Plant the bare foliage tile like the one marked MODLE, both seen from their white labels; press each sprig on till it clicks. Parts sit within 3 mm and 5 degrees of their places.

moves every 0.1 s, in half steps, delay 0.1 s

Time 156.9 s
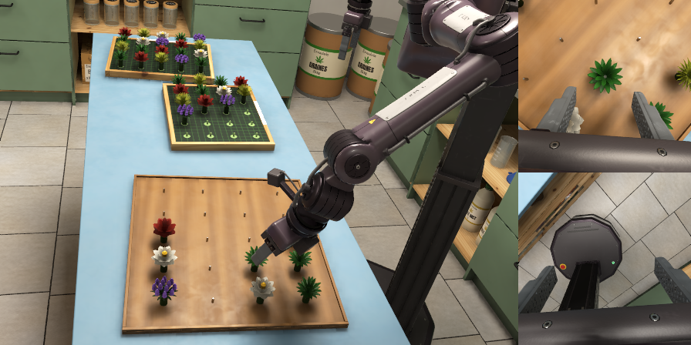C535 R589649628500600500542500591110e627525663 L530678433470591530571500571063e606568442

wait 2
L495508509
L485522518
L480538523e472528496
L480544523e468532497
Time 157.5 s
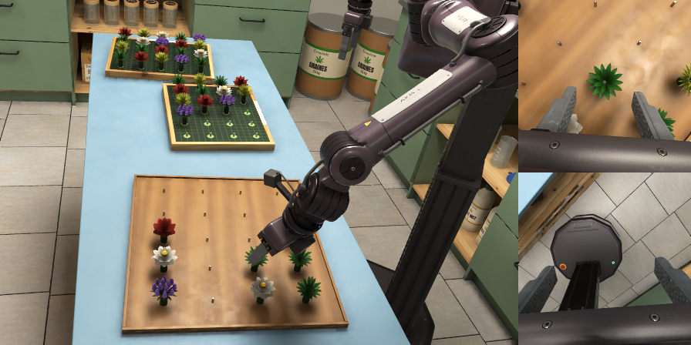C535 R589649628500600500542500591110e627524663 L528682436470591530571500571063e602571442

L486536516e474522498
L497524508e484516500
L502510502
hold
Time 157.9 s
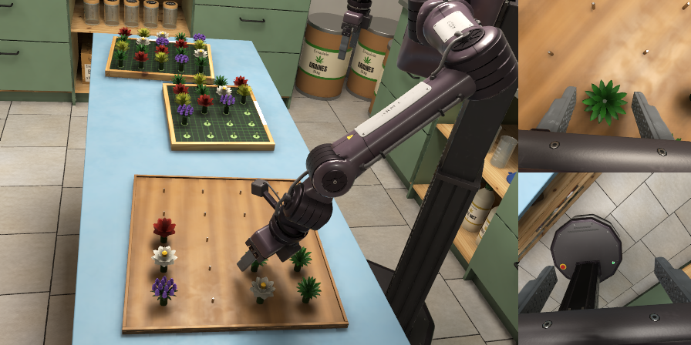C535 R589650627500600500542500591110e627525663 L525690439470591530571500571063e599575442

hold
L502498500500500500470
hold
hold
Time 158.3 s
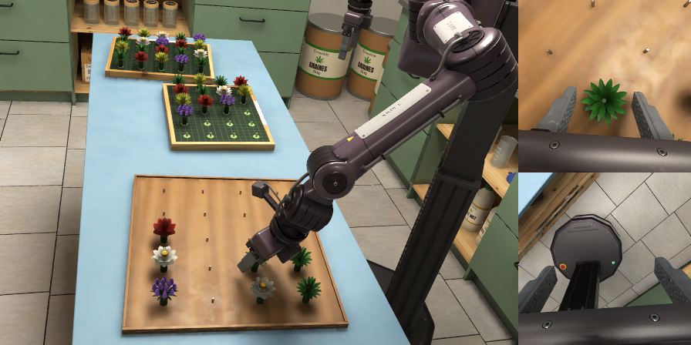C535 R589649628500600500542500591110e627525663 L525690439470591530571500571063e598575442

hold
hold
hold
hold
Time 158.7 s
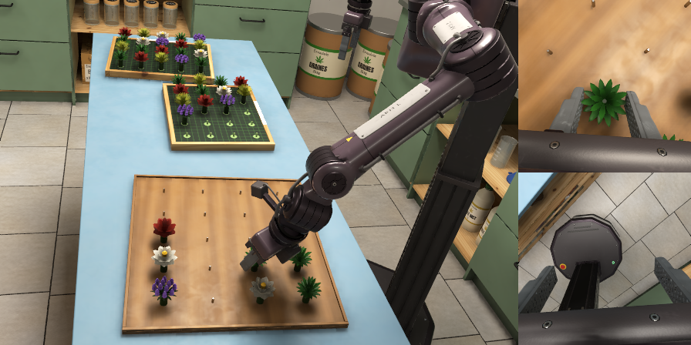C535 R589649627500600500542500591110e627525663 L525690439470591530571500571046e598575442

hold
L502480502
L502460502
L503434507
L499416518
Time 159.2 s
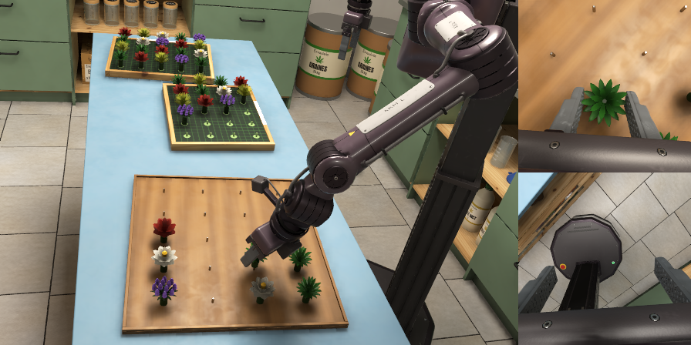C535 R589649627500600500542500591110e627525663 L525684439470591530571500571046e603571442

L491426549
L482450582500498500500
L475474599
L472492607502498500500
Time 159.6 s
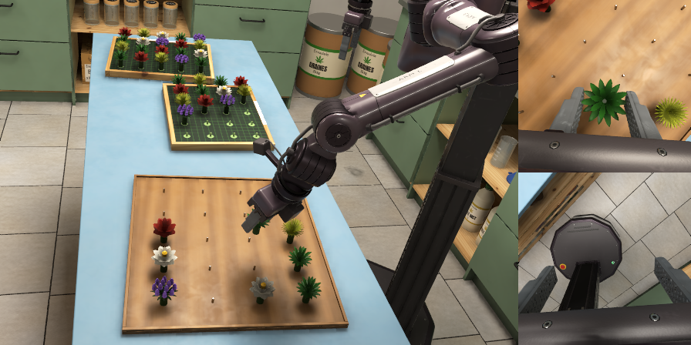C535 R589649628500600500542500591110e627525663 L522670452470591529570501571046e607567442

L472498607502498500500
L474498607e470522496
L476498608500498500500e462526496
L476498608500496500500
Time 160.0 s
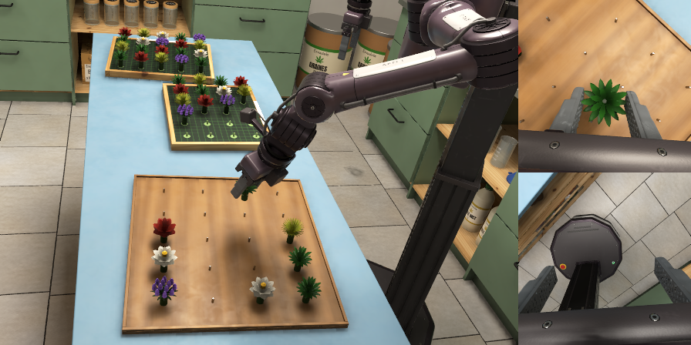C535 R589649627500600500542500591110e627525663 L515670476470591529569500572046e600572442

L476498608
L476500606500498500500
L474500607
L474498607500498502500
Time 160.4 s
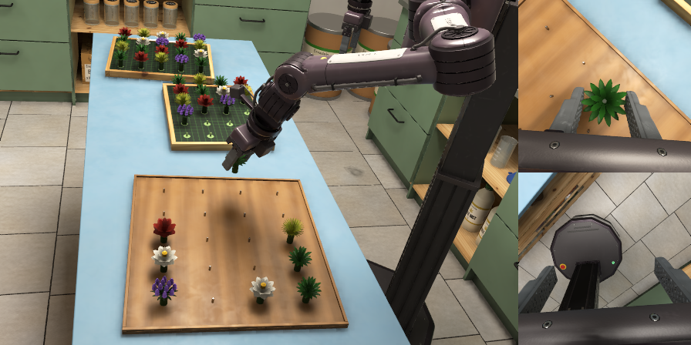C535 R589649628500600500542500591110e627525663 L509671500469591528567500574046e585576443

L476498606
L476498608500498500500
L474496607500496500500
L476498606
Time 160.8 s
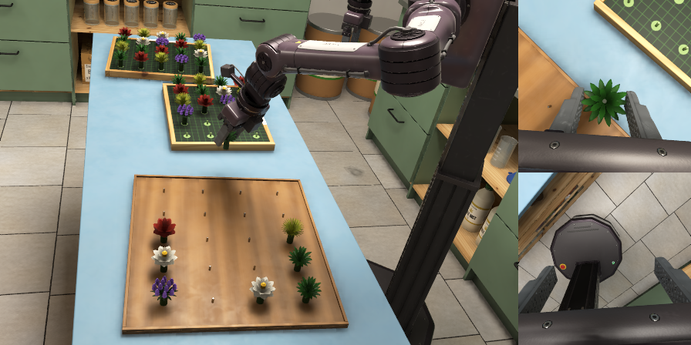C535 R589649627500600500542500591110e627524663 L503671524469591528566500575046e566582451

L476498608500498502500
L476498608e415520568
L476498606500498500500e420516577
L475498603500496500500e427516582
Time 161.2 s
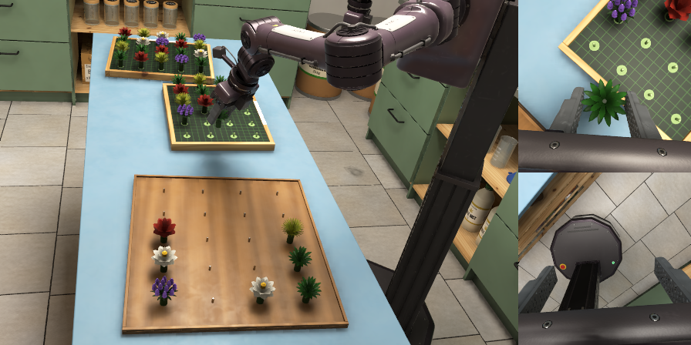C535 R589649628500600500542500591110e627524663 L496671548468591527565500576046e548587466

L478498594e439514582
L484496581500498500500e453508572
L489496559
L493498535500498502500
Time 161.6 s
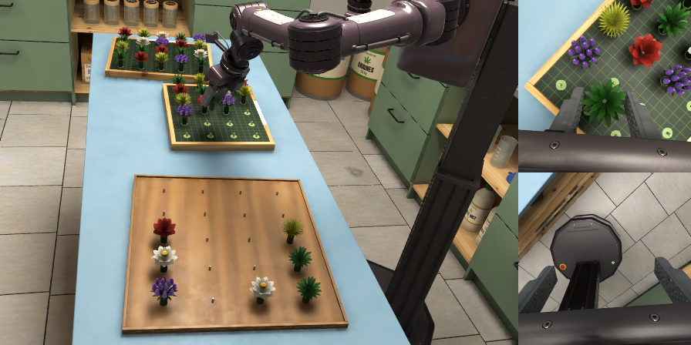C535 R589649628500600500542500591110e627524663 L491671567468591526563500578046e537589482

L498498516
hold
L502498498502500500500
hold
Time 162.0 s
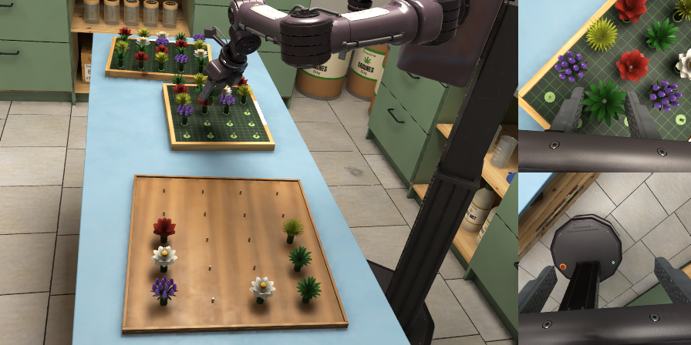C535 R589649628500600500542500591110e627524663 L490671571467591526562500578046e536590483

hold
L502526500
L500552502
L502554502
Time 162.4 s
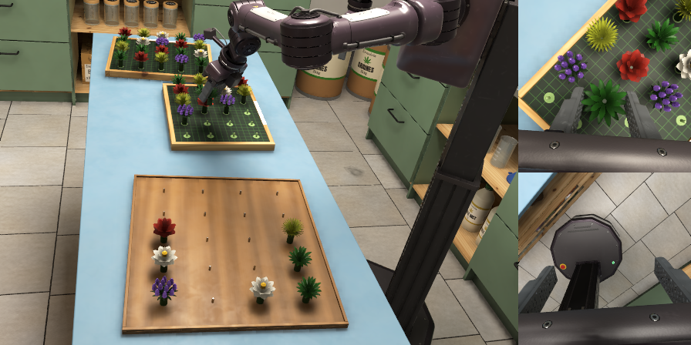C535 R589649628500600500542500591110e627524663 L490675570467591526562500578046e536592484

L502544500
L502536498
L504530499
L504526501
